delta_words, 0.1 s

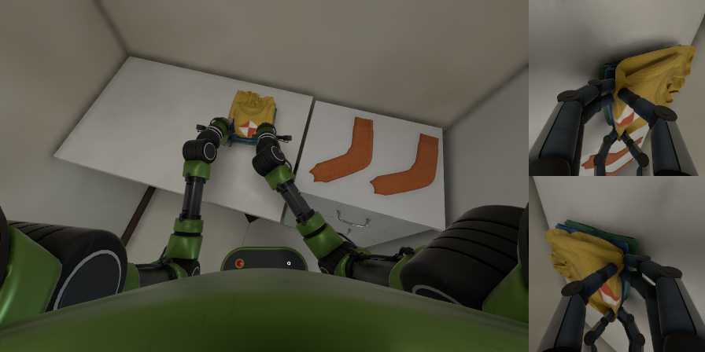R -1 724 483, -6 84 55, 1 55 -84, 3, tips 0 -8 146, 12 16 146, -12 9 149. L -123 723 498, 21 84 50, 25 -54 80, 2, tips 0 9 144, 12 -10 145, -12 -10 145. Base. Camera 1572, 0 91 40, 100 0 0

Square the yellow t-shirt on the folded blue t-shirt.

R left 1 up 1 near 9 close 3t500512494i500495498m500486494 L left 1 near 10 close 2t500493497i500505498m500505498 B500500500
